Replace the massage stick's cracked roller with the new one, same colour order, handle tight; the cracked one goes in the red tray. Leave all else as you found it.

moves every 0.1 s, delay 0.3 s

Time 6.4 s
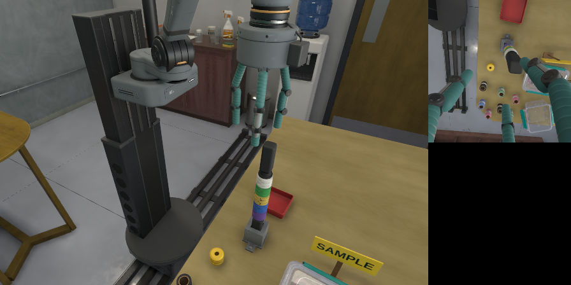C535 R530571367499600500596501528088e496492415

hold
hold
hold
R499501500500517500500
R498503499500535500476
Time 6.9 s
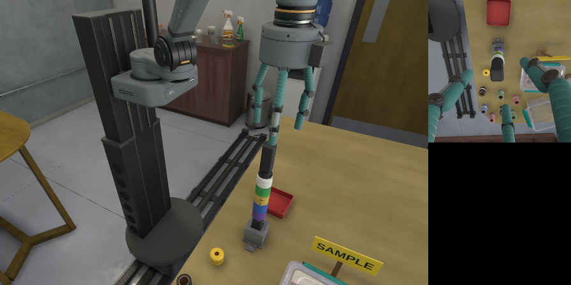C535 R537571367500600500598500520088e500494414

R497505499500545500500
R497507500500550499500
R497511500500552499500
R498516500500552500500
R500522499500552500500
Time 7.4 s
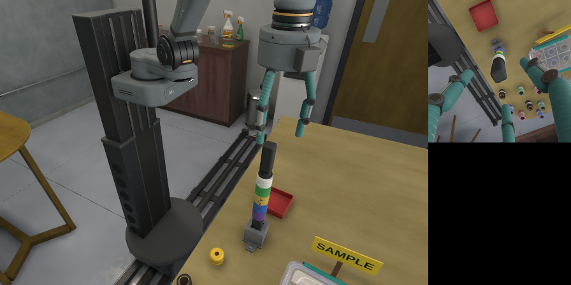C535 R536573367500600500591500458088e501494415

R501526499499552500500
R500528500500553500500
R500528500500553499500
R500528500499553499500
R500527500499551500500
